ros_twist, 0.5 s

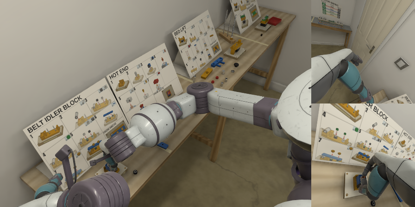R 756 -35 65, 0 1 -100, 74 -67 0, 1, tips 24 42 133, 27 72 135, 9 56 79. L 698 344 424, 66 -44 -61, -42 -89 19, 119, tips 21 14 152, 30 -130 154, 6 -130 154. Base. Camera 294 543 1017, 31 -69 -65, -91 -41 0

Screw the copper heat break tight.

right_twist: {linear: {x: -0.001, y: -0.001, z: 0.002}, angular: {x: 0.00, y: 0.01, z: -0.01}}
right_gripper: {position: 0.009}
right_thumb: {thumb_x: -0.001, thumb_y: -0.010, thumb_z: 0.000}
right_index: {index_x: -0.002, index_y: 0.014, index_z: -0.001}
right_middle: {middle_x: -0.001, middle_y: -0.002, middle_z: 0.019}
left_twist: {linear: {x: 0.000, y: 0.000, z: 0.000}, angular: {x: 0.00, y: 0.00, z: 0.00}}
left_gripper: {position: 0.119}
left_thumb: {thumb_x: 0.000, thumb_y: 0.000, thumb_z: 0.000}
left_index: {index_x: 0.000, index_y: 0.000, index_z: 0.000}
left_middle: {middle_x: 0.000, middle_y: 0.000, middle_z: 0.000}
cmd_vel: {linear: {x: 0.000, y: 0.000}, angular: {z: 0.000}}
